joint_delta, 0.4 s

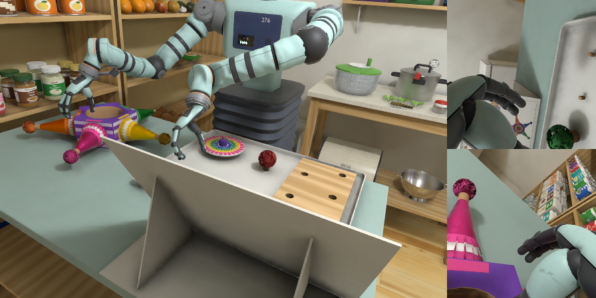R joints 37 28 0 81 47 -95 45, 599 -345 113, 0 0 -100, 98 -18 0, 65, tips 12 0 105, 18 78 106, 3 78 105. L joints 84 28 -93 78 63 -84 83, 597 86 108, 17 48 -86, -96 29 -2, 59, tips 13 -3 104, 17 -75 105, 3 -75 105. Torso joints 332. Base. Camera 1159 483 470, -78 -43 -45, -50 86 6

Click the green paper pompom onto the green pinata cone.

R500501500499505503492501t500500500i500500500m500500500 L491474462447455497441501t500501500i500500500m500500500 B500500500
